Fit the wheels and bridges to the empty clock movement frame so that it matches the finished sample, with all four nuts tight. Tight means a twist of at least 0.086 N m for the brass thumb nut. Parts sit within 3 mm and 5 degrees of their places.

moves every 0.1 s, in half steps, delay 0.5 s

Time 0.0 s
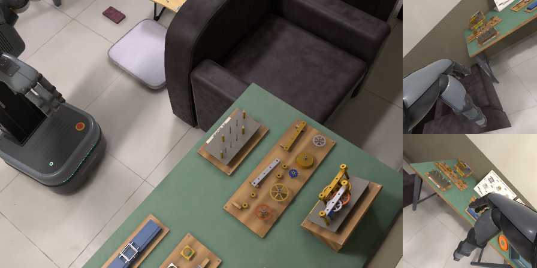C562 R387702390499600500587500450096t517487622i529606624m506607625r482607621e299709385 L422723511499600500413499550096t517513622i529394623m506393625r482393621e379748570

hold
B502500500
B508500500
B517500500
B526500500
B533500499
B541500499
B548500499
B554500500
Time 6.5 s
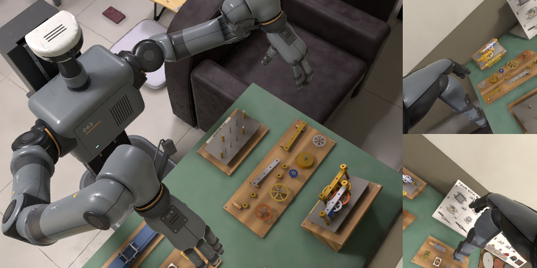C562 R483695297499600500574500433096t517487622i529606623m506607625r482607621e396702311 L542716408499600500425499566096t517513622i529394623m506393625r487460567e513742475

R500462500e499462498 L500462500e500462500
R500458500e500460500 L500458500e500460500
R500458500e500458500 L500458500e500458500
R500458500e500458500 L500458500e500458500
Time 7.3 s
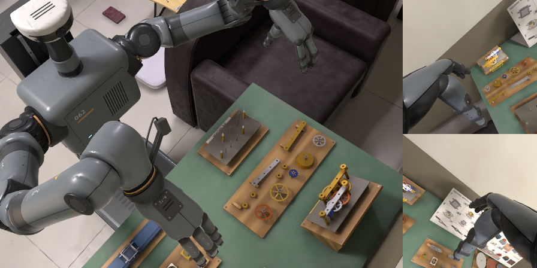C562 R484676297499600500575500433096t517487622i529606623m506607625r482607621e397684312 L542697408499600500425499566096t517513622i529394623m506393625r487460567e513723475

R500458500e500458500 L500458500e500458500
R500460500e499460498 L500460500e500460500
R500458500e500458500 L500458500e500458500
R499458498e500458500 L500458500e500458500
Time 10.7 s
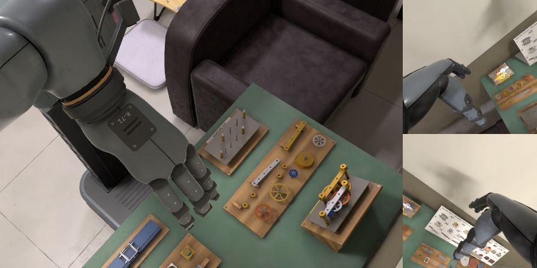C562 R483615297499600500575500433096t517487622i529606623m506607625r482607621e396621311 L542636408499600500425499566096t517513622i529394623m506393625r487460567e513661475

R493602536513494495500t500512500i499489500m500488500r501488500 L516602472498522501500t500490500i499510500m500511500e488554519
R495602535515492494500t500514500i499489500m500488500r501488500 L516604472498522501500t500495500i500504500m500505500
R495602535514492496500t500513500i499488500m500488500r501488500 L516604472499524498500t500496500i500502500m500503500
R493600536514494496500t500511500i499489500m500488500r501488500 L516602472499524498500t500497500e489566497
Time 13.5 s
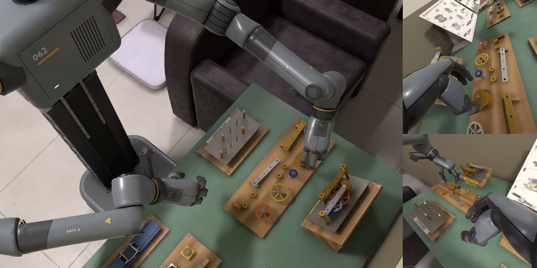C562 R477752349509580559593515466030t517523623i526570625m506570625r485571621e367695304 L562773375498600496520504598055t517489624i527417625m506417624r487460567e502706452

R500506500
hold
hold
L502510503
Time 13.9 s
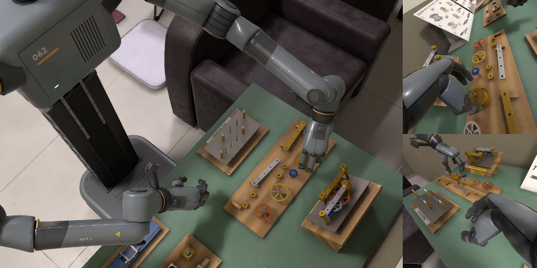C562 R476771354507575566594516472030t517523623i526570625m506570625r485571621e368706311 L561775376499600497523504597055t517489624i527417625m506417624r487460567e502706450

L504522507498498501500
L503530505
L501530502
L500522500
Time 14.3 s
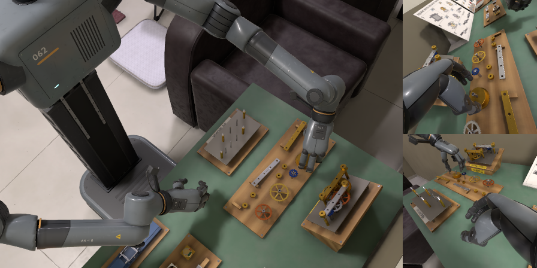C562 R476774354507574566595516472030t517523623i526570625m506570625r485571621e368708312 L561775376499600497522504597055t517489624i527417625m506417624r487460567e502706450

L499514498
L498506501
L498502501
hold
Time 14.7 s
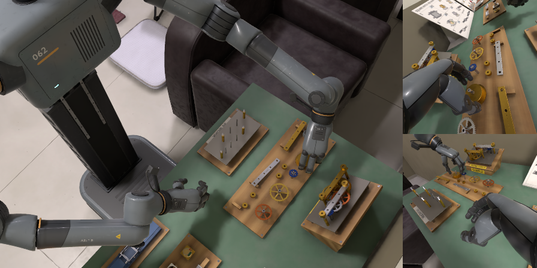C562 R476774354507574566595516472030t517523623i526570625m506570625r485571621e368708312 L562780377498600496522505598055t517489624i527417625m506417624r487460567e502706448

Lt500497500i500503500m500503500
Lt500495500i500505500m500505500
hold
Lt500496500i500505500m500505500
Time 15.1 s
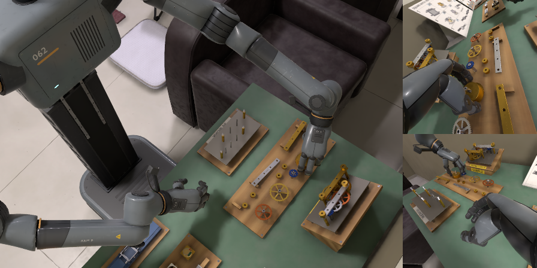C562 R476774354507574566595516472030t517523623i526570625m506570625r485571621e368708312 L562783377498600496522504598055t517489624i527417625m506417624r487460567e501707446

Lt500496500i500505500m500505500
Li500505500
Lt500498500i500501500m500501500
Lt500493499i500501500m500502499r500500498
Lt500489498i500503499m500504499r500500497
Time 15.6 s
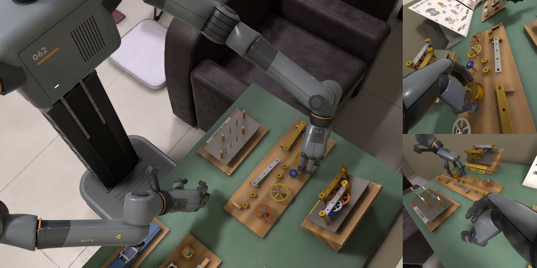C562 R476774354507574566595516472030t517523623i526570625m506570625r485571621e368708312 L562783377498600496522504598048t517485624i526421625m506421624r487460567e501707446

Lt501488498i500504499
Lt501488498i499507499m500507499r500500497
Lr500500497
Lr500500497
Lm500507498r500500497
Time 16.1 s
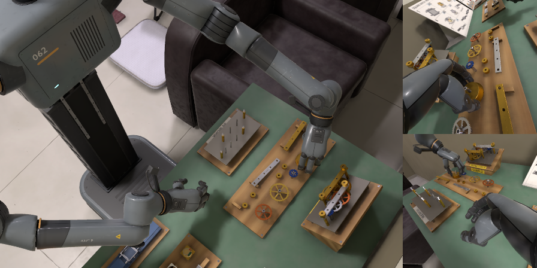C562 R476774354507574566595516472030t517523623i526570625m506570625r485571621e368708312 L562783377498600496522504598042t517483624i526424625m506424624r487460566e501707446

hold
Lr500500497
L500494500
L500488500
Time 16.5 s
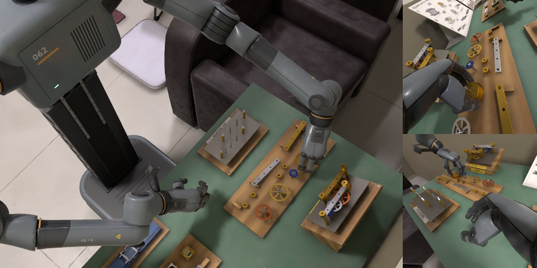C562 R476774354507574566595516472030t517523623i526570625m506570625r485571621e368708312 L562783377498600496521504598041t517482624i526425625m506425625r487460562e501707446

L501484502r500499499
L500482500
L500474500
L500466500r500499499
L500466500
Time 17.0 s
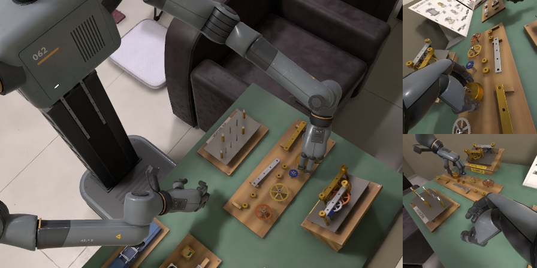C562 R476774354507574566595516472030t517523623i526570625m506570625r485571621e368708312 L562783377498600496522504598041t517483624i526426625m506425625r487460558e501707446

L498474501
L500484500
L500494500
hold
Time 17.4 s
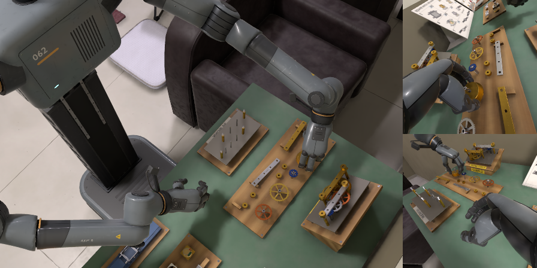C562 R476774354507574566595516472030t517523623i526570625m506570625r485571621e368708312 L562778377498600496521504598041t517483624i526425625m506425625r487459558e502707449

hold
L493494504499506498500
L486488508499516498500
L473480518500532500500
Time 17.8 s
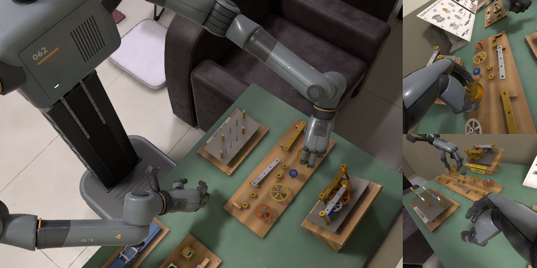C562 R476774354507574566595516472030t517523623i526570625m506570625r485571621e368708312 L562773377498600496522504598041t517483624i526425625m506425625r487458557e502706452

L460472523501546502500
L451466531501556502500
L445462532501562502500
L443462533501564502500
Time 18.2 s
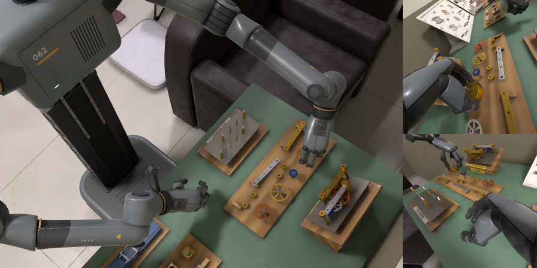C562 R476774354507574566595516472030t517523623i526570625m506570625r485571621e368708312 L561772377499600496525505597041t517483624i526425625m506425625r487458557e502706452

L442466536501564502500
L441476537501564502500
L438484536502564503500e505490516
L436492537502564503500
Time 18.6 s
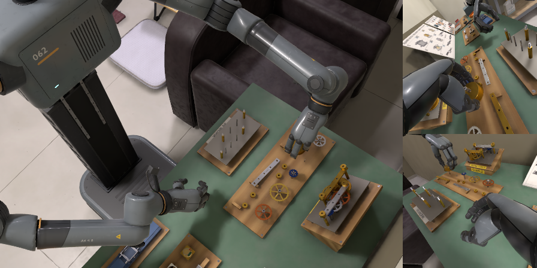C562 R476774354507574566595516472030t517523623i526570625m506570625r485571621e368708312 L552766382497600496557505582041t517483624i526425625m506425625r487458557e503705456

L437498539501564502500e503488521
L435500540501564502500e512472525
L434502538502564503500e521454527
L434502538504562502500e519456524
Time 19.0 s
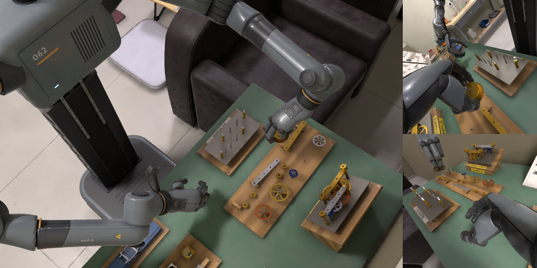C562 R476774354507574566595516472030t517523623i526570625m506570625r485571621e368708312 L540760390496600498588505547041t517483624i526426625m506425625r487458557e504703460

L437502539503560501500e514460520
L445508532501552502500e508472514
L459514524501538502500e506482506
L476522514501522502500e507488496
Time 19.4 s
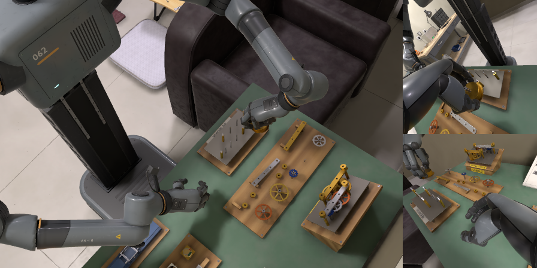C562 R476774354507574566595516472030t517523623i526570625m506570625r485571621e368708312 L526759398495600500600505501041t517483624i526426625m506425624r487458557e505699465

L492524507501508502500e503496494
L498518501
L500506500
hold
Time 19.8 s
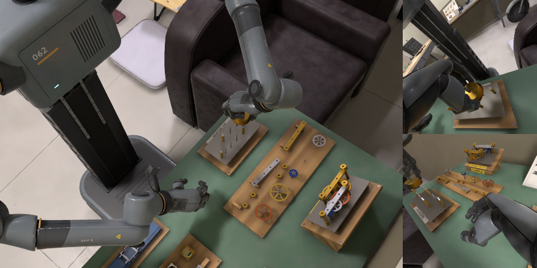C562 R476774354507574566595516472030t517523623i526570625m506570625r485571621e368708312 L513761406495600503592505462041t517483624i526426625m506425624r487458557e508691469

hold
hold
hold
L500502500497500502500
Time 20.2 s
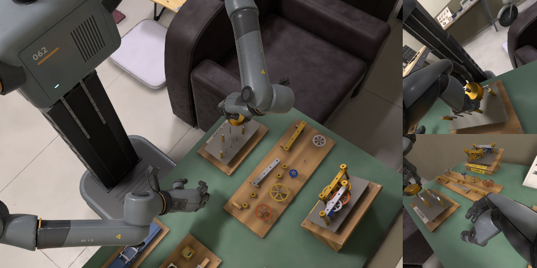C562 R476774354507574566595516472030t517523623i526570625m506570625r485571621e368708312 L511765407495600504589506456041t517483624i526426625m506425624r487458557e509690469

L501504502495500503500
L501504502
L500504500498500501500
L499506498
L500508500
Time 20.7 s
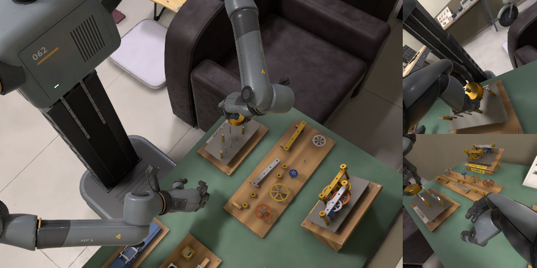C562 R476774354507574566595516472030t517523623i526570625m506570625r485571621e368708312 L511765407495600504589506456041t517483624i526426625m506425624r487458557e509690469

hold
hold
hold
L499508498
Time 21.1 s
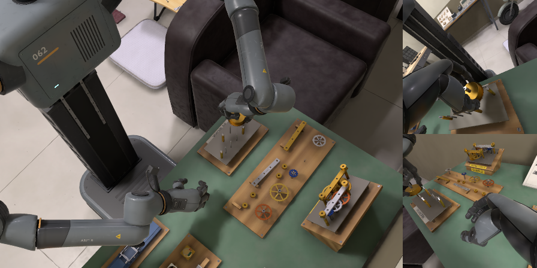C562 R476774354507574566595516472030t517523623i526570625m506570625r485571621e368708312 L512766407493600501589507456041t517483624i526426625m506425624r487458557e508690469

L499516498
L500524500
L500526500
L500528500
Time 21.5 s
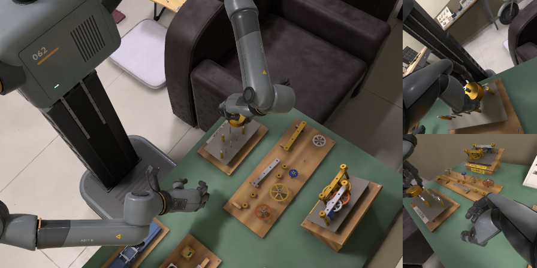C562 R476774354507574566595516472030t517523623i526570625m506570625r485571621e368708312 L512767407493600501589507456041t517483624i526426625m506425625r487458557e508691469

L500526500499500498500
L500518500
L500512500t501491499i500504500m500505499r500499500
Lt500497500i500501500m500502500
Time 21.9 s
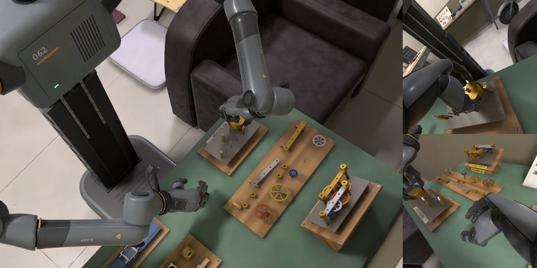C562 R476774354507574566595516472030t517523623i526570625m506570625r485571621e368708312 L511771407493600501589507456041t517483624i526426625m506425625r487458557e508692468

Lt500501500i500499500m500499500r500501500
Lt500501500i500499500m500499500r500501500
Lt500502500i500498500m500498500
L500500500t500502500i500498500m500498500
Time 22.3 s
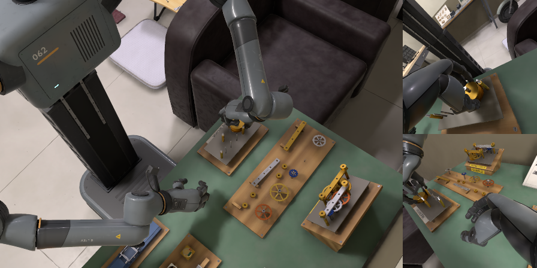C562 R476774354507574566595516472030t517523623i526570625m506570625r485571621e368708312 L512776407494600501589506456041t517483624i526425625m506425625r487458557e507695467

Lt500503500i500497500m500497500
Lt500502500r500501503
Li500498500r500501505
Lr500501507
Lr500501506
Lr500500505
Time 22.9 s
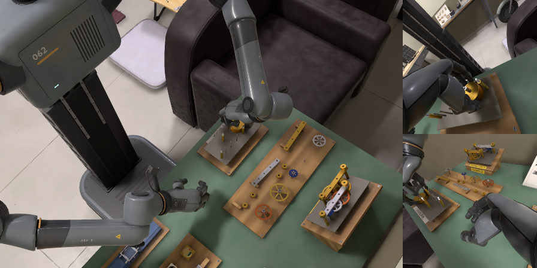C562 R476774354507574566595516472030t517523623i526570625m506570625r485571621e368708312 L512776407494600501589506456048t517486624i526422625m506422625r487458557e507695467

hold
hold
L500484500
L500468500
L500450500
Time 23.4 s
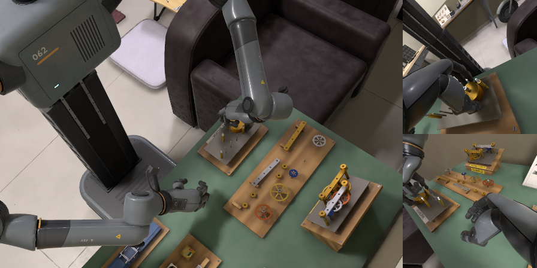C562 R476774354507574566595516472030t517523623i526570625m506570625r485571621e368708312 L512776407494600501589506456050t517487624i527420625m506420625r487460564e507695467

L499438498t500497500i500503500m500503500
L506440490500492500500t500491500i499508500m500509500
L512452477501480502500t500488500i499512500m500513500
L522472455501460502500t500488500i499513500m500513500
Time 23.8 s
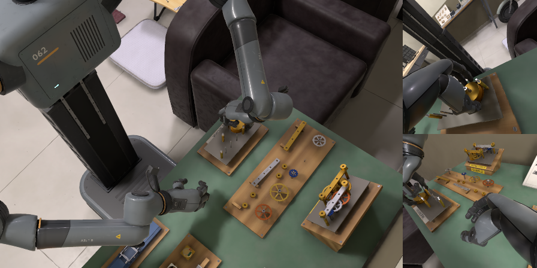C562 R476774354507574566595516472030t517523623i526570625m506570625r485571621e368708312 L511775407494600501589506456050t517487624i527420625m506420625r487460566e507695467

L530492436500444500500t500490500i499506500m500506500
L536498426500436500500t500496500i500505500m500504500e505506469
L536498426500434500500t500497500
L536500426499434498500t500495499i500505499m500504499
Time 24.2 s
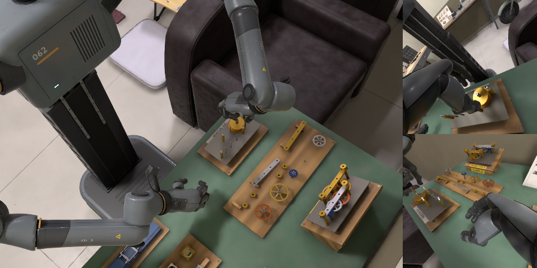C562 R476774354507574566595516472030t517523623i526570625m506570625r485571621e368708312 L512763406494600500590505458044t517484624i526423625m506424625r487460566e509690470

L536502426499432498500t500499500i500501500m500501500
L537508428499432498500
L537514428499432498500t500501500m500499500
L535524429499434498500i500499500
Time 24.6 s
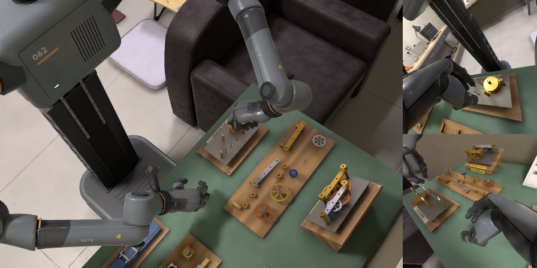C562 R476774354507574566595516472030t517523623i526570625m506570625r485571621e368708312 L518760394494600499600506494021t517472624i525434625m506435625r487460566e510690465

L533530430499434498500e495514480
L534534431501432497500e495512480
L533534434501434497500
L528532440499442498500
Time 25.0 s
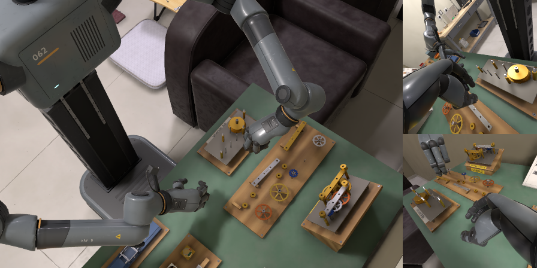C562 R476774354507574566595516472030t517523623i526570625m506570625r485571621e368708312 L526760378495600498590506542016t517470624i525437625m506437625r487460566e509693459

L524528449499450498500
L518518464498464497500
L510512478498478497500
L504506491499490498500
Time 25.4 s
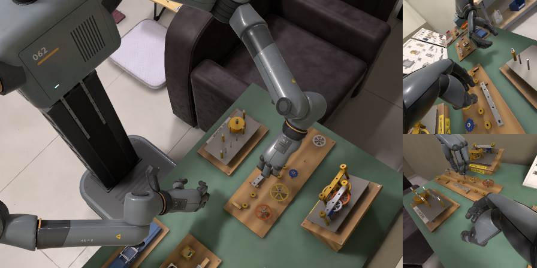C562 R476774354507574566595516472030t517523623i526570625m506570625r485571621e368708312 L534766363497600497559504581017t517470623i525436625m506437625r487460566e508696454

hold
hold
hold
hold
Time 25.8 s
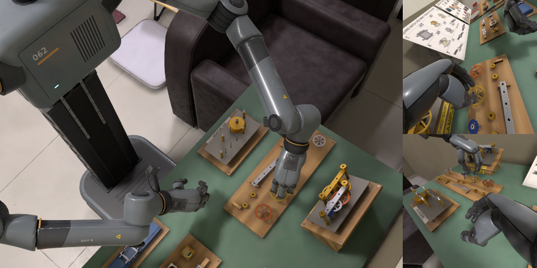C562 R476774354507574566595516472030t517523623i526570625m506570625r485571621e368708312 L539772352498600497526504596017t517470623i525436625m506437625r487460566e507699449

hold
L501502502
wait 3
L498506501500498500500
L498514501
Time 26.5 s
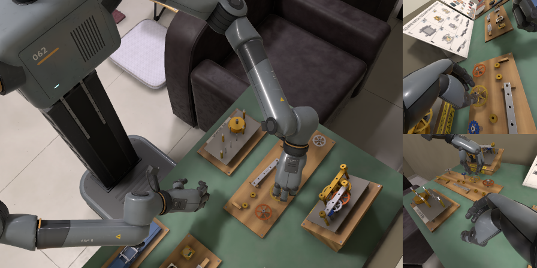C562 R476774354507574566595516472030t517523623i526570625m506570625r485571621e368708312 L539772350499600496522504597017t517470623i525436625m506437625r487460566e506700449

L498520501
L499520503
L499516503
L500512500
hold
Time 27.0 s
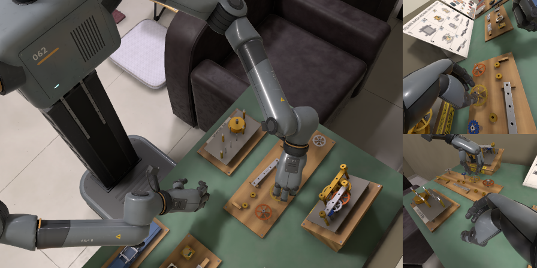C562 R476774354507574566595516472030t517523623i526570625m506570625r485571621e368708312 L540773351499600496522504598017t517470623i525436625m506437625r487460566e506700449

hold
hold
Lt500495500i499506500m500505500
L500500500
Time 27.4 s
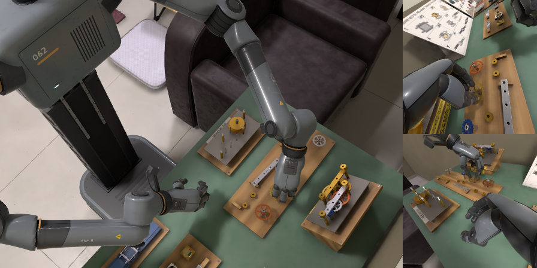C562 R476774354507574566595516472030t517523623i526570625m506570625r485571621e368708312 L539777351499600496521504598017t517470623i525436625m506437625r487460566e505702448

Li499506500m500505500
Lt500496500i499506500m500505500
Lt500496500i499506500m500505500
Lt500496500i499506499m500506500
